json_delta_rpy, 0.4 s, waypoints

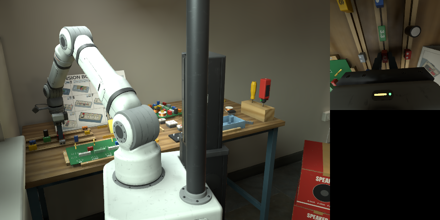R 366 -537 27, -1 0 -100, 22 -98 0, 18. Base. Camera 142 766 544, -21 -93 -31, -97 23 -2

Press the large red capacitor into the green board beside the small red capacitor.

{"arm": {"position": {"x": 0.1, "y": -0.1, "z": 6.8}, "grip": 0.00}, "base": {"forward": 0.1, "left": 0.0, "turn_left": 0.0}}
